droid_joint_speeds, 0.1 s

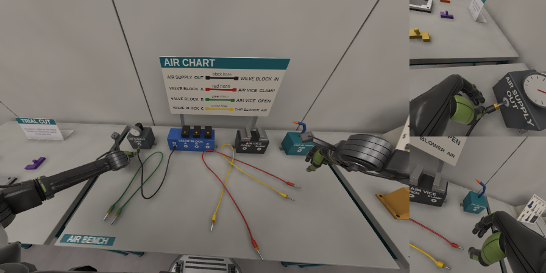R joints 108 83 -113 131 -130 78 -97, 409 -371 202, 1 0 -100, 87 -50 1, 28, tips 15 25 124, 24 68 126, 6 68 125, -10 40 66, -22 39 60. L joints 46 63 -74 96 20 -61 167, 543 417 39, 70 -22 -68, 0 -95 31, 5, tips 15 -35 124, 24 -53 125, 6 -56 126, -10 -40 66, -21 -39 60. Torso joints 457. Base. Camera 104 4 629, 71 4 -70, 5 -100 0

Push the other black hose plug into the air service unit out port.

[0.00, 0.00, 0.00, 0.00, 0.00, 0.00, 0.00, 0.71, 0.000, 0.000, 0.000, 0.000, 0.000, 0.000, 0.000, 0.000, 0.000, 0.000, 0.000, 0.000, 0.000, 0.000, 0.000, -0.36, -0.04, 0.52, 0.02, -0.04, -0.09, -0.22, 1.00, 0.001, -0.021, 0.000, 0.000, 0.000, 0.000, 0.000, 0.014, 0.001, 0.000, 0.000, 0.000, 0.000, 0.000, 0.000, -0.001, 0.000, 0.000, 0.00]
